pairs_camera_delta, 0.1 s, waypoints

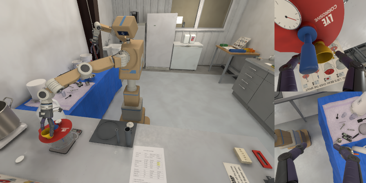R -530 -486 1417, -16 96 23, -89 -24 38, 75, tips 0 -46 146, 0 45 147. L -558 250 708, -5 100 8, 87 8 -48, 85, tips 0 51 146, 0 -51 146. Base. Camera 807, -1 -83 -56

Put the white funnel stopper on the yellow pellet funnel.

R: position x=+0 y=+0 z=+1 rotation rx=+0.4 ry=-0.4 rz=-0.2 grip=-1 thumb thumb_x=+0 thumb_y=+0 thumb_z=+0 index index_x=+0 index_y=+0 index_z=+0 | L: position x=+1 y=-16 z=-6 rotation rx=+0.2 ry=-0.5 rz=+0.5 grip=-1 thumb thumb_x=+0 thumb_y=+0 thumb_z=+0 index index_x=+0 index_y=-1 index_z=+0 | base forward=+0 left=+0 turn_left=+0.0
